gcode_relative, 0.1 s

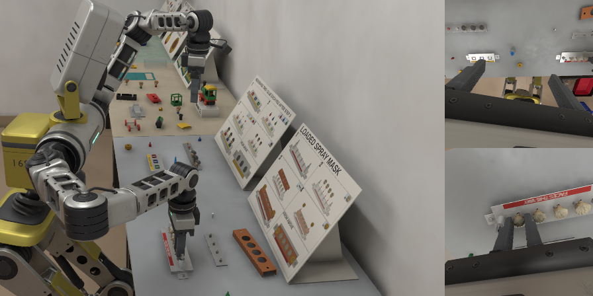R 379 -243 43, 0 0 -100, -26 96 0, 20. L 380 136 338, 0 0 -100, 0 -100 0, 110. Base. Camera 451 -1409 864, 1 91 -41, 100 2 7

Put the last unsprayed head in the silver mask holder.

T1 G91 G1 X0.0 Y0.0 Z0.0 A0.0 B0.0 C0.0 S16.0
